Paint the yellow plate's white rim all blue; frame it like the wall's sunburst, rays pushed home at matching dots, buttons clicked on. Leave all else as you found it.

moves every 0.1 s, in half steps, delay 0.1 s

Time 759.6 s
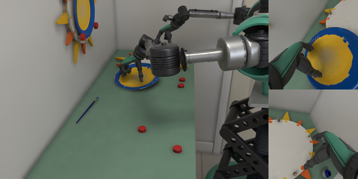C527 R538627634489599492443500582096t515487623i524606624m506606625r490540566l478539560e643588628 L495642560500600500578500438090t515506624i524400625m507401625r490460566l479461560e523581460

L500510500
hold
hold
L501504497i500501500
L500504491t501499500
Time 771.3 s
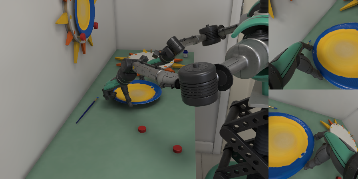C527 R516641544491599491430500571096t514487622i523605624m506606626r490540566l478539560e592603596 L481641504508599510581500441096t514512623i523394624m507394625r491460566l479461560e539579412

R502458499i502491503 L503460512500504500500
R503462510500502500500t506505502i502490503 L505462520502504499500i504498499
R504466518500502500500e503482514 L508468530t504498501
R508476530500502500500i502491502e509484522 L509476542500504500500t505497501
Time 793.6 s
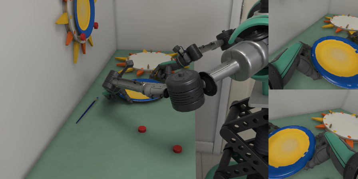C527 R525646552455582465438500579073t513487623i514606623m506543575r490540566l478539560e620614611 L484646520543583536563501422070t513510622i514393623m506456575r491460566l479461560e533590423

Rt504504501i502499500 Lt504498501i502502501
Ri502498501
Ri502496501
Ri501495502 Lt502499500i501502501
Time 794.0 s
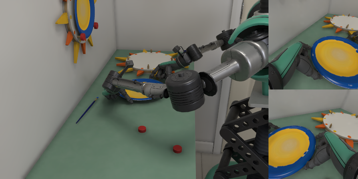C527 R525646552455582465438499579071t516489623i515606623m506543575r490540566l478539560e620614611 L484647521543583536563501422069t516509623i515394624m506456575r491460566l479461560e533590423

Ri501494502
Ri501493502
Rt501503500i501492502
Ri501492502 Lt500499501
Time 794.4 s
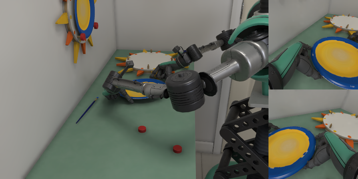C527 R525646552455582466439499579069t516489623i515601624m506543575r490540566l478539560e620614611 L484647521543583536563502422069t516509623i515395624m506456575r491460566l479461560e533590423

Ri501493502
hold
Rt499502501i501495502 Lt500498500
Ri501495501
Rt498501500 Li501501500
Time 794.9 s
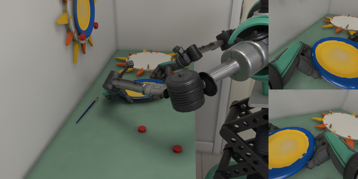C527 R525646552455582466439499579065t517491623i515597626m506543575r490540566l478539560e620615611 L484647521543583536563502422070t516510623i515395624m506456575r491460566l479461560e533590423

Rt498502500
Ri501497501
Li501498500
Ri502498501
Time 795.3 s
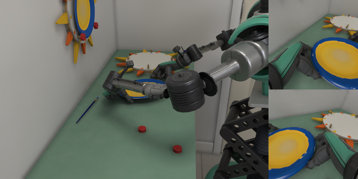C527 R525646552455582466439499579064t517491623i515596626m506543575r490540566l478539560e620615611 L484647521543583536563502422067t516509623i515397625m506456575r491460566l479461560e533590423

Rt498502500i502498500 Li501497499
Ri502499500
Ri501500500 Li501499500
Rt497501500 L504502503500500500500
hold
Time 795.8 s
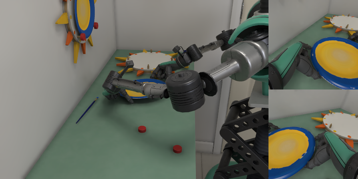C527 R525646552455582466439499579064t516492623i516598626m506543575r490540566l478539560e620615611 L484647521543583536563501422069t515509623i516393623m506456575r491460566l479461560e533590423

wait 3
Rt497501500
Li500501500
hold
Li500501501
R500498500 L501500502
R500496500 L501496502t502499501
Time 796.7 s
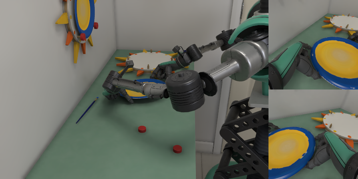C527 R525646552455582466439499579065t516491623i516598626m506543575r490540566l478539560e620615611 L484647521543583536563501422069t515509623i515394623m506456575r491460566l479461560e533590423

R499490498 L501490502
R499484498 L503482501i501500500
R501478497t501498501 L503478501t501498500
R501478497t502496500i501499500 L501478502
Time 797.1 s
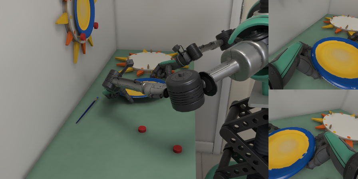C527 R525645552455583466439499579064t513492623i516598626m506543575r490540566l478539560e619614611 L484645521543583536563501422069t516510623i515395624m506456575r491460566l479461560e533589423

R499484498 L502484504
Rt502498500 Li501498499
hold
Ri500499500 Li501497499
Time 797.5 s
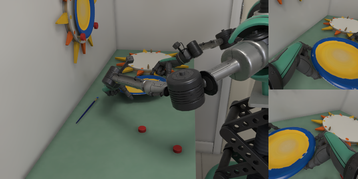C527 R525642552455582466439499579068t514488623i516598625m506543575r490540566l478539560e619614611 L484642521543583536563501422067t515508623i515396624m506456575r491460566l479461560e533588422

hold
Ri500498501 Lt502500501i501496499
Rt503502501
Ri501497501
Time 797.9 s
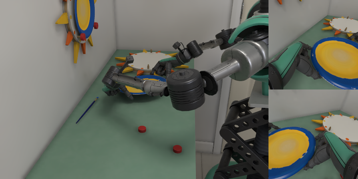C527 R525642552455582466438499579070t514486622i515598625m506543575r490540566l478539560e619614611 L484642521543583536563501422069t515509623i515394624m506456575r491460566l479461560e533588422

Lt503499500
Rt502502501 L503500501
hold
Rt502503501 Li500501500
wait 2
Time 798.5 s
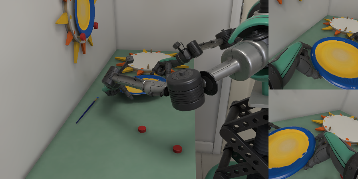C527 R525642552455582466438499579068t515487623i515597626m506543575r490540566l478539560e619613611 L484642521543583536563501422069t515508623i516393623m506456575r491460566l479461560e533588422

Li500501501
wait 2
Rt501501500
hold
Li501502500
Rt501501500
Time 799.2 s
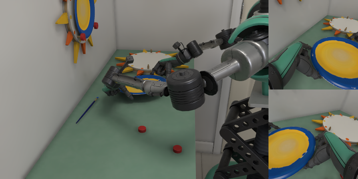C527 R525642552455582466438499579066t516489623i515597626m506543575r490540566l478539560e619613612 L484642521543583536563501422069t516509623i515394623m506456575r491460566l479461560e533588422

hold
Rt501501500
Rt501501500 Li500501501
Rt501502500 Li500503501
Rt501502500 Li500505502
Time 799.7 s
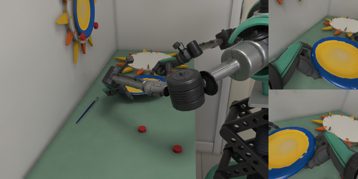C527 R525642552455582466438499579065t515490623i515597626m506543575r490540566l478539560e619613611 L485642521543583536563501422068t516509623i516395623m506456575r491460566l479461560e533588422

Li500506502
Li500506502
Li501506502
Li501506501
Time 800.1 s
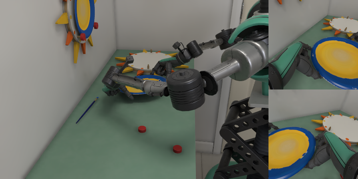C527 R525642552455582466439499579063t516492623i515597626m506543575r490540566l478539560e619614611 L484642521543583536563501422066t516509623i515399625m506456575r491460566l479461560e533588422

Ri501499500
hold
Lt501499500
Li501502501
Lt500499500i501503501
